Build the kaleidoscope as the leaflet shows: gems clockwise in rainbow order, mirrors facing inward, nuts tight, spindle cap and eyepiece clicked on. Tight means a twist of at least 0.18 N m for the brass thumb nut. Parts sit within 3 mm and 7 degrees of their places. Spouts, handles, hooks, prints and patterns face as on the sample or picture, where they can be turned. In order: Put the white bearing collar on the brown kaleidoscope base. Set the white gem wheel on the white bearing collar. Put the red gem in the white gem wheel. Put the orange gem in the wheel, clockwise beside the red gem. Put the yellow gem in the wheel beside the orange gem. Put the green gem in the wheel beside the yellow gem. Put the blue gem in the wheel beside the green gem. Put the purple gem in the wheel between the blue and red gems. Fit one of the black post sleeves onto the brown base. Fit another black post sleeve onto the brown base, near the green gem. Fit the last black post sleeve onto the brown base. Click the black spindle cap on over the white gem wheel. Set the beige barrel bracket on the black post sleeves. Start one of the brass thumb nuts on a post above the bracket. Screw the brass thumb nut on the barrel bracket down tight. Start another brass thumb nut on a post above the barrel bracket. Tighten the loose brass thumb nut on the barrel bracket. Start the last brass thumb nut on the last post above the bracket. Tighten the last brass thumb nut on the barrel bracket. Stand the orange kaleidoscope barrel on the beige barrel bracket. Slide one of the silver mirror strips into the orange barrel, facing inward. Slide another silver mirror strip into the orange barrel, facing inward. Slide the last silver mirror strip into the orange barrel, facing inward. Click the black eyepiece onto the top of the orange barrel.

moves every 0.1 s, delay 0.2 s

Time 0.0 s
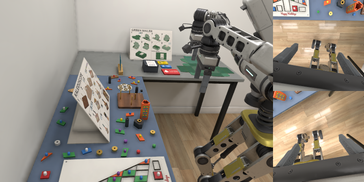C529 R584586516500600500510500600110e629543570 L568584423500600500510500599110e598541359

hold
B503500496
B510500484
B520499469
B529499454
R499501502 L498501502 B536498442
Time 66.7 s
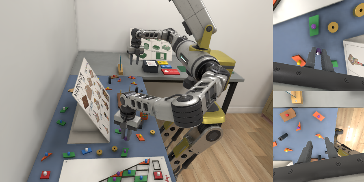C529 R506632582500600500594500534035e569583617 L500659423500600500408500540016e543581371

L500462543e477480519
L500474554e467483530
L501485560500499499500e463489538
L501493563
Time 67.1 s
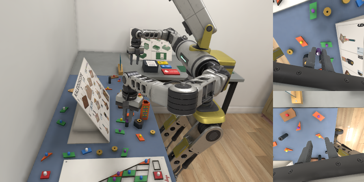C529 R506632582500600500594500534035e569583617 L500642437499600499408500539016e538573375

L500497563
L501500563
L501500563501499500500
L500500563
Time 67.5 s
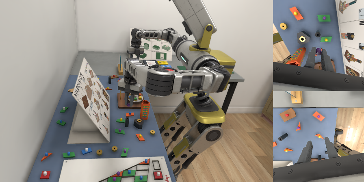C529 R506632582500600500594500534035e569583617 L501639464500600499407501538016e523570394

L500501563e484501557
L501503563
L501506562501499501500
L501513558
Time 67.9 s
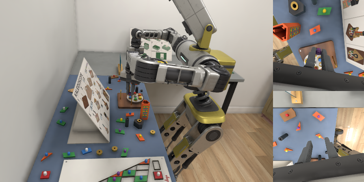C529 R506632582500600500594500534035e569583617 L501639492501600499407501537016e514571419

L500518551
L499521534
L499520517
L499515506
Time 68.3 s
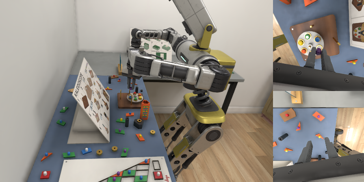C529 R506632582500600500594500534035e569583617 L502645515500600500407500536016e513576443

L499509502
L500504500500500500500
hold
hold
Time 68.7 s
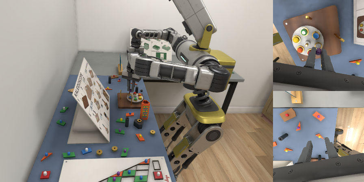C529 R506632582500600500594500534035e569583617 L502651518500600500407500536016e514580449

hold
L500507499
L500514498
L500514498
L499510499
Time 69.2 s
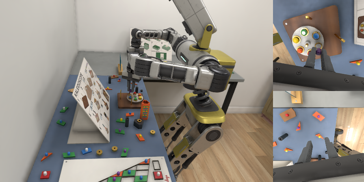C529 R506632582500600500594500534035e569583617 L502652518500600500407500536016e514581449

L499507500
L500505501
L500503500
hold
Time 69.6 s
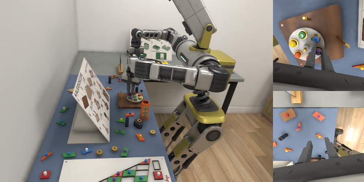C529 R506632582500600500594500534035e569583617 L502657517500600500407500536016e514583449

hold
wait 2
L500500499
L499500498
hold
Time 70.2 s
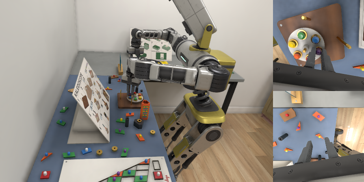C529 R506632582500600500594500534035e569583617 L502658517500600500407500536016e514584449

hold
hold
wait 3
L501500501500500500510
L501500501500500500506
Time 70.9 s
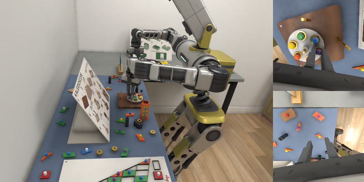C529 R506632582500600500594500534035e569583617 L502658517500600500407500536016e514584448

L500500500
hold
L500495500
L500487500
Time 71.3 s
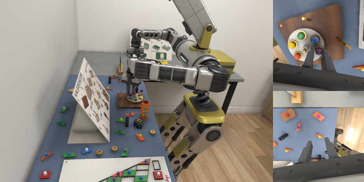C529 R506632582500600500594500534035e569583617 L502658517500600500407500536022e514584449

R501502495500499500500 L500478493500499500500
R503504485500497500500 L500473481500498500500
R505507471500494500500 L500472467500496500504
R507511456500492500500 L500475456500495500500
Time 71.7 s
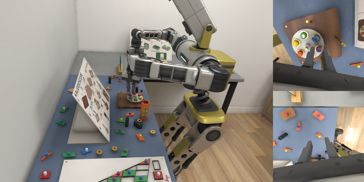C529 R506633581500600500594500535035e569583617 L502651515500600500406500535022e513581447

R509515447500490500500 L500478448500495500506
R510516443500489500500 L500481445500494499500
R510518444500489500500 L501483445499494499503
R510520448500490500500e450488481 L501484445499494499500
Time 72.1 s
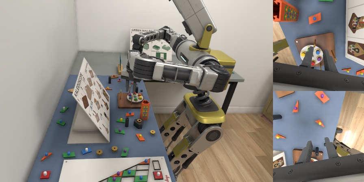C529 R509638561500600500588500547035e559580616 L502640495499600501404499528028e512573428

R508519458499492500500 L500485444499494500500e519487449
R504515472499494500500 L500485443500494500500e523489451
R502512485 L501488446500494499504e525493455
R501508493 L501492451499494499500
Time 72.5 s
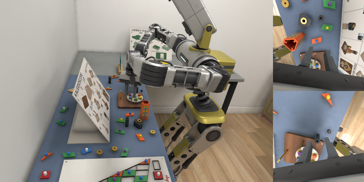C529 R512646541500600500581500558035e538575608 L501633471499600500402499519031e518567405

R500505498 L500496460499496500500
R500502500500499500500 L500501473500497500500
L500504485
L500505493
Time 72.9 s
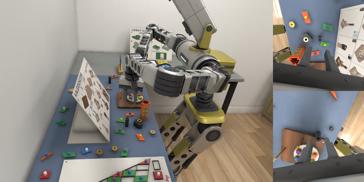C529 R513649538500600500580500560035e533575605 L502630452500600500401500512035e529566387

L500504497
hold
hold
hold
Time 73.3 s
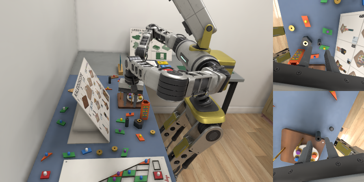C529 R513649538500600500580500560035e533576605 L502632449500600500401500511035e531567384

R500508500
R499516500
R499519500
R500517500
R500513500
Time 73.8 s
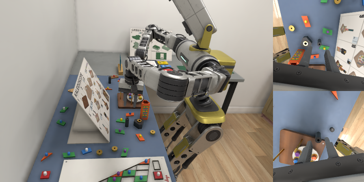C529 R513653538500600500580500560035e532577604 L502632449500600500401500511035e531567384

R500508500
hold
hold
R500500500500500500480
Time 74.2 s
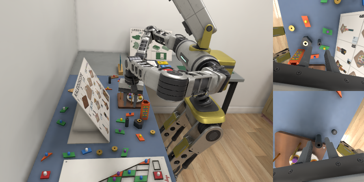C529 R512658538500600500580500560035e531579604 L502632449500600500401500511035e531567384

hold
hold
hold
hold
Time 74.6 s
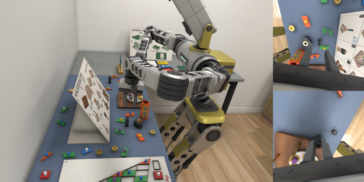C529 R512658538500600500580500560019e531579604 L502632449500600500401500511035e531567384

hold
R500490500
R499479499
R493467494 L500500500
R486459488500499500500
R480455483e486479488
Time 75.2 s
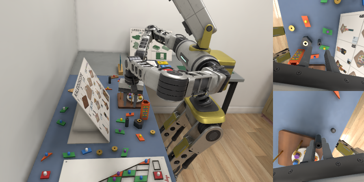C529 R512652538500600500580500560019e532578604 L502632449500600500401500511035e531567384

R479456482500498500500e484476483
R483466485
R488478489500499500500
R492489493
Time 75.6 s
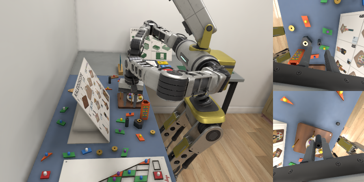C529 R504633531500600500578500562019e527569600 L501632449500600500401500511035e531567384

R495497496
hold
hold
hold
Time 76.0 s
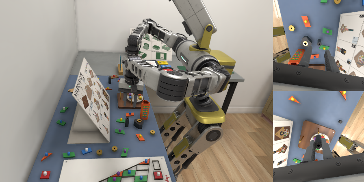C529 R501629528500600500578500562019e524566596 L501632449500600500401500511035e531567384

R500509501
R500518502
R500519502
R500515501
R500512500
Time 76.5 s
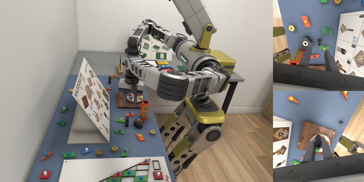C529 R501633529500600500578500562019e524568596 L501632449500600500401500511035e531567384

R500511500
R500509500
R500507500
hold
